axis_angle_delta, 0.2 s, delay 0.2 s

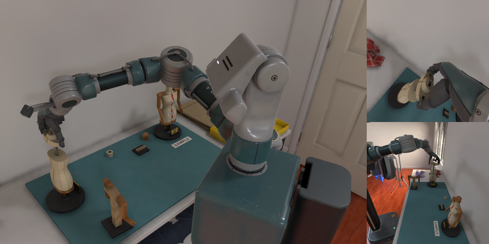R 672 -80 293, 0 -2 -100, 96 -29 1, 86, tips 15 -2 125, 24 98 125, 6 99 125, -10 43 56, -22 41 51. Base. Camera -23 500 891, 34 -77 -54, -90 -43 5

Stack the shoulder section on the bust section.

position: -0.1 -0.1 -0.9; gripper: 7.1; thumb: 0.0 1.5 0.1; index: -0.1 -0.8 0.1; middle: 0.0 -0.7 0.0; ring: 0.0 0.0 0.0; little: 0.1 0.0 0.0
base: 0.0 0.0 0.0
